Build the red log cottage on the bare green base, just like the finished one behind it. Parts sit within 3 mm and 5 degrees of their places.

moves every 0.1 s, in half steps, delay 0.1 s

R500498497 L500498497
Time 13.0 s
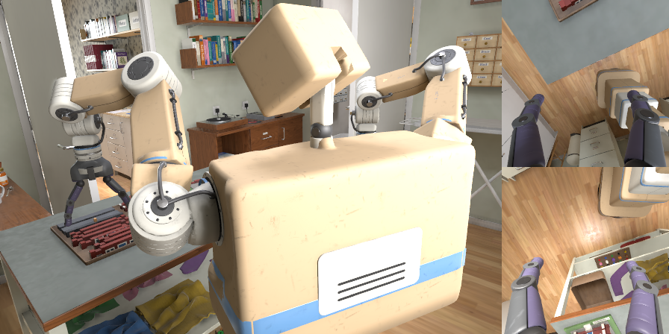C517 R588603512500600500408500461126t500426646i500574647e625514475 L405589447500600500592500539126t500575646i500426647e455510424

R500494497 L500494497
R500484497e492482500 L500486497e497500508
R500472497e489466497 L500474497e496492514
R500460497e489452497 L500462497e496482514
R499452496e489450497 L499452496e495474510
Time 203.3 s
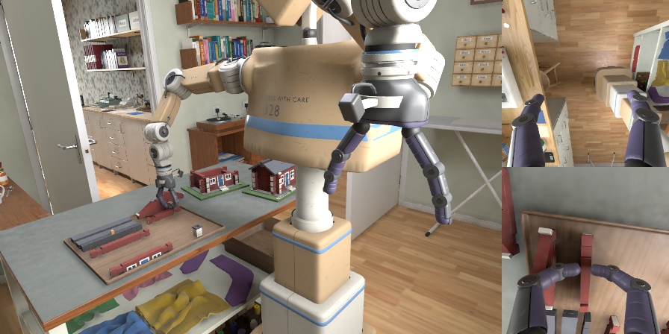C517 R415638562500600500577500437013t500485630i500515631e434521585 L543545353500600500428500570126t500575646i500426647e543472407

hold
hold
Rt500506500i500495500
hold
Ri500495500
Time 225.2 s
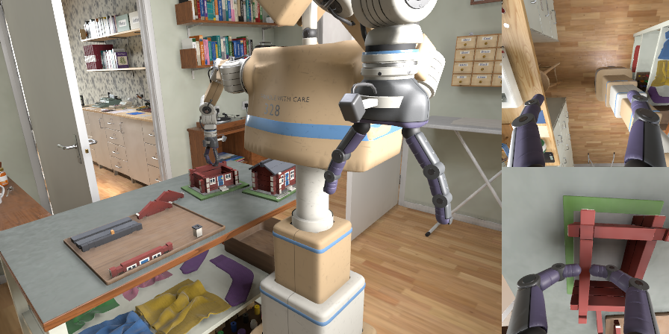C517 R449622647498600499561500421011t500486629i500513630e474513611 L544545353500600500428500570126t500575646i500426647e543472406

Rt500498500i500502500
Rt500496500i500504500
hold
hold
Ri500502500
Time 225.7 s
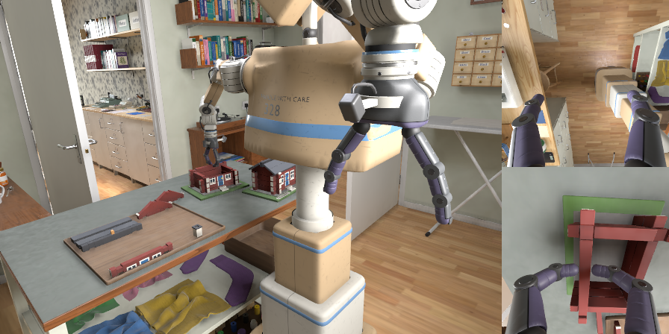C517 R449622647498600499561500421018t500482629i500517630e474514611 L544545354500600500428500570126t500575646i500426647e543472406

hold
Rt500500501
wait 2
R502490499t500499500i500501500e507502502
R500480497e511494504
R500468487e514478501
R498464470e514464501
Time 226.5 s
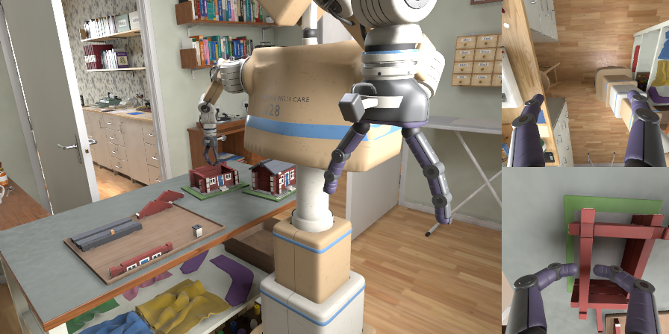C517 R448620647498600499561501421021t500481630i500519630e475513611 L544545354500600500428500570126t500575646i500426647e543472406

R494474440e517464501
R488488414499498498500e516468500
R482504398e507484499
R482508392500496500500e495486497
R483510386e490492498
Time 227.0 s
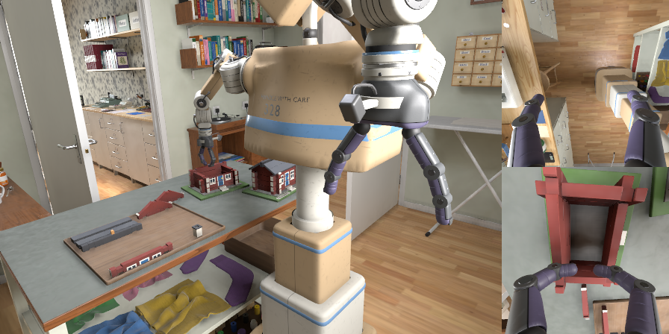C517 R445617627498600499562500421022t500481630i500519630e479505612 L544545353500600500428500570126t500575646i500426647e543472406

R484510388
R483510386497498500500
R483510389499496498500
R483510389
R481510388e443528485
